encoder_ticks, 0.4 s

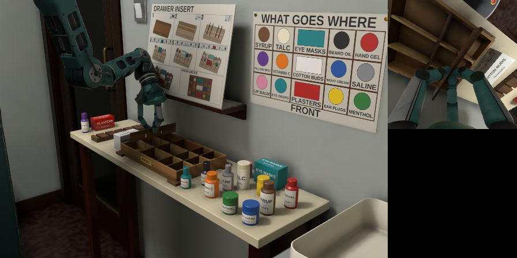R joints -35 13 85 -39 -110 -79, 402 145 907, -1 0 -100, -23 97 0, 0, tips 0 -13 152, 6 3 151, -6 3 152. Torso joints 826. Base. Camera -54 -1131 1335, 41 86 -31, 90 -44 -1
1650,2194,3019,1599,795,1152,0,0,-13,152,6,3,151,-6,3,152,826,0,0,2048

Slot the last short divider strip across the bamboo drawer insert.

1637,2185,3014,1587,808,1171,17,0,7,140,-19,-10,132,19,-11,132,826,0,0,2048
